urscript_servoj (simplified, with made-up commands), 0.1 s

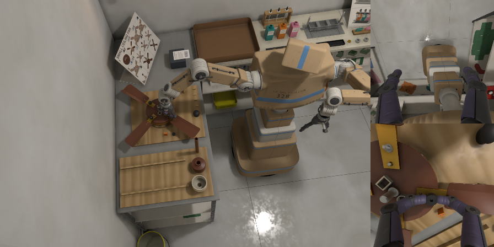R joints 6 126 -86 82 -9 44 36, 40 -741 87, 1 0 -100, 65 76 0, 16, tips 0 -18 130, 0 15 130. L joints 115 10 -88 119 -84 23 -68, 282 92 152, 0 0 -100, 0 -100 0, 126, tips 0 75 146, 0 -74 147. Torso joints 453. Base. Camera 970 -629 1754, -46 -1 -89, 11 99 -7
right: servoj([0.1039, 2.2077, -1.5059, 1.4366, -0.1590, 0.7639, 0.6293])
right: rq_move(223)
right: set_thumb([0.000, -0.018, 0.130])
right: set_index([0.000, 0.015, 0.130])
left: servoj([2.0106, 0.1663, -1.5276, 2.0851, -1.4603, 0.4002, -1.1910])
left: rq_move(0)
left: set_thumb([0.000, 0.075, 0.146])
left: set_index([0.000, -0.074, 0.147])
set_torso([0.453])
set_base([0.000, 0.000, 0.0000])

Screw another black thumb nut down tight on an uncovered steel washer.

right: servoj([0.2073, 2.1952, -1.4643, 1.4244, -0.3508, 0.7469, 1.0346])
right: rq_move(253)
right: set_thumb([0.000, -0.010, 0.126])
right: set_index([0.000, 0.003, 0.124])
